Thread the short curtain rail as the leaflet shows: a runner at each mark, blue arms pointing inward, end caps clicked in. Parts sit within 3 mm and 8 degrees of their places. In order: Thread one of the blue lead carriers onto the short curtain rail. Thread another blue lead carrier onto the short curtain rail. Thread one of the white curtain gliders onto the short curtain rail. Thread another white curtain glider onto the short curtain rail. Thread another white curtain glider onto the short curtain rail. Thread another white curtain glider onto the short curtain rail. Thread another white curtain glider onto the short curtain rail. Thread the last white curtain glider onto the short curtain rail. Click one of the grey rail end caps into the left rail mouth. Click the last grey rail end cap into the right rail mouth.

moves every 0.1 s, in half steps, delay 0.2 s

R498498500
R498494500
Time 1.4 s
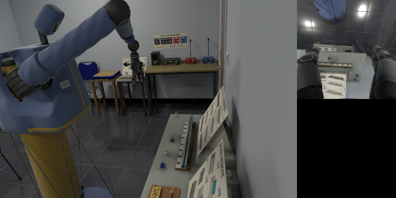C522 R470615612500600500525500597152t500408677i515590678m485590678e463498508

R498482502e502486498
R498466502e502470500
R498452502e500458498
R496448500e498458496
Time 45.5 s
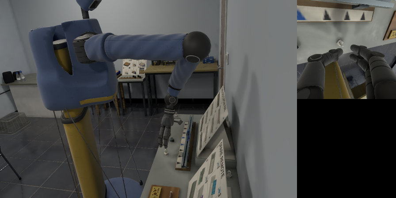C522 R505683521476592469470462412020t500478677i515520678m485520678e540538466

R496528506
R497526503
R498518501500500500500
R498510501
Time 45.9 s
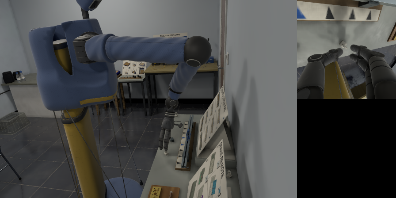C522 R505689522475592469472462412020t500478677i515520678m485520678e541543468

hold
hold
Rt500504500i500497500m500497500
Rt500505500i500496500m500496500
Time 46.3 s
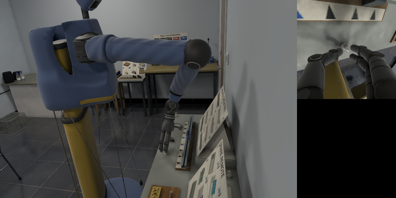C522 R505692522475592469472462412020t500478677i515520678m485520678e541545469

Rt500505500i500496500m500496500
Rt500505500i500496500m500496500
Rt500505500i500496500m500496500
Rt500505500i500496500m500496500
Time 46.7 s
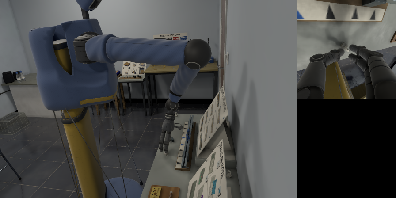C522 R505692522475592469472462412011t500483677i515517678m485517678e541545469

Rt500505500i500496500m500496500
Rt500505500i500496500m500496500
Ri500495500m500496500
Ri500495500m500496500
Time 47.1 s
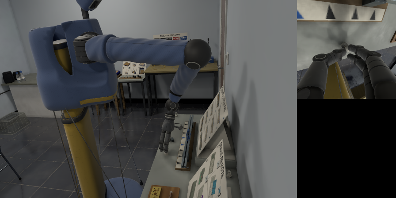C522 R505692522475592469472462412000t500489677i515512678m485512678e541545469

Rt500504498i500497499m500497499
Rt500514493i500490495m500491496
Rt500523487i500483491m500484492
Rt500524486i500481490m500483491
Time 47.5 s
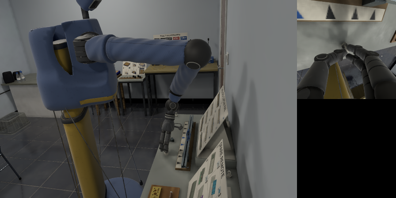C522 R505692522475592469472462412000t500492676i515509678m485508677e541545469

Rt500523487m500484492
Ri500481491
hold
hold
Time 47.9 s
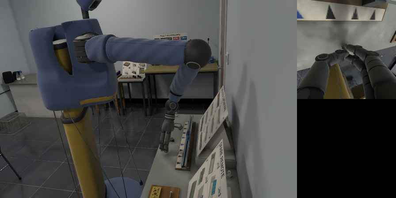C522 R505692522475592469472462412000t500497674i515508677m485505676e541545469

R498482501500498500500m500484492
R501462491500496500500
R509444462502486499500e480448458
R518440431503476501500e461436431
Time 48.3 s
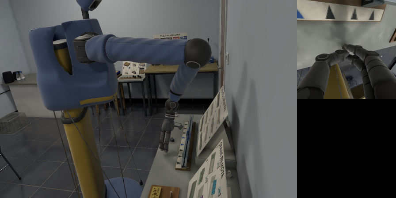C522 R505690522475592469473462411000t500497674i515508677m485505676e541544469

R527454402504468500500e444442415
R531474385504460499500
R530476382501454497500
R526470383500450494500
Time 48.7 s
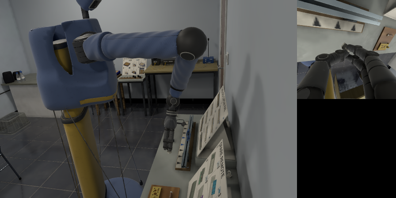C522 R510680506481593467490465407000t500497674i515508677m485505676e534532456

R527474387498448494500e411472408
R529486392494448496500e415486419
R528508412493456498500e423524429
R525524437492466501500e437554441
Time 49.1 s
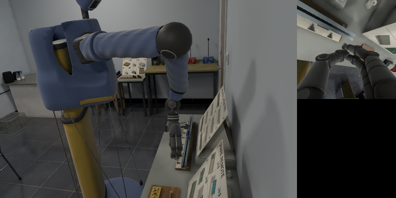C522 R517676481496593464522466409000t500497674i515508677m485505676e516525435

R517530466494480500500e463560465
R509526490496490500500e484540487
R502514506e494526496
Re495512498
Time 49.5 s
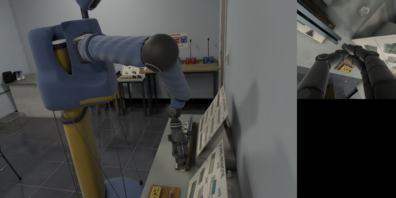C522 R522681469503592461541463417000t500497674i515508677m485505676e504532423

hold
hold
R500494511500500494500
R499496520499500492500
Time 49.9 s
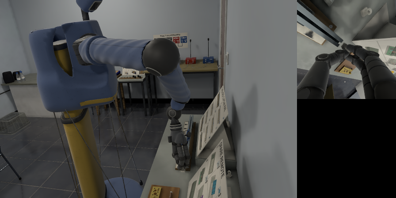C522 R522682470504592460541462417000t500497674i515508677m485505676e504535423

R502496521e500518500
R502496516e493524492
R500498511e493516492
Re497506497
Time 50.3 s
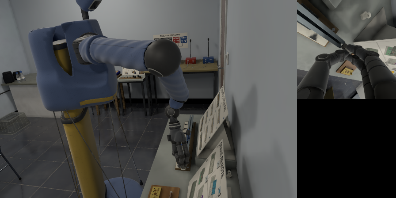C522 R523682473507591460540461417000t500497674i515508677m485505676e505536424

R500496504
R497496503
R500492504
R500498504
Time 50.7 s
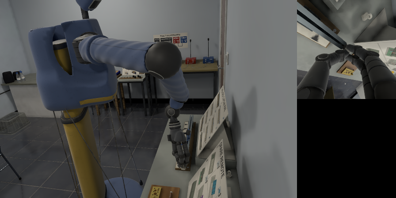C522 R523682474507591460540461417000t500497674i515508677m485505676e506538424

R500500504
R499500503502500499500
R496498501506500498500
R496496501511500496500
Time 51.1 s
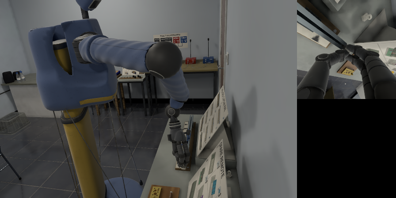C522 R523682474507591460540461417000t500497674i515508677m485505676e506538425

R496496501513500495500
R496496501515500494500e419512445
R497498503516498496500e418520448
R499498503514498497500
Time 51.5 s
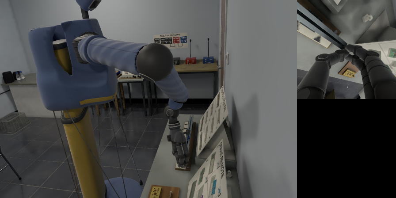C522 R523682474510594467539466415000t500497674i515508677m485505676e498538419

R499496503507500497500
hold
R499498503502500499500
hold
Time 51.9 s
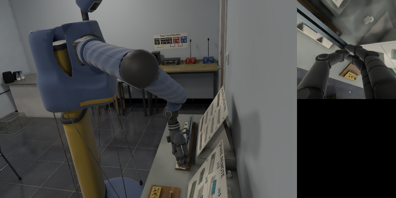C522 R523682475512596474539471412000t500497674i515508677m485505676e487540411

hold
hold
hold
hold
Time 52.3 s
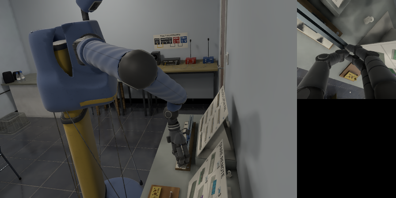C522 R523683474512596475539472412000t500497674i515508677m485505676e485540410

R497496503
hold
hold
R499496503
hold
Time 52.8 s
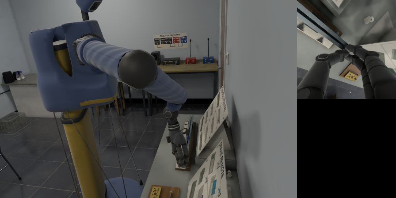C522 R523683475512596475539472412000t500497674i515508677m485505676e485540410

R498496505
R499496509e496508500
R500496511e497516499
R501496513e497516499
